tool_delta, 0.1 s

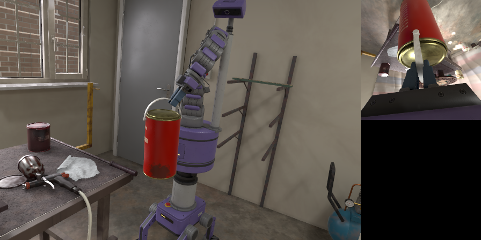R -12 174 978, -51 84 -20, 38 1 -93, 15. Base. Camera 1351, 3 24 97, 99 -11 0

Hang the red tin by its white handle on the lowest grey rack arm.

R499500499500500500486 B506504573
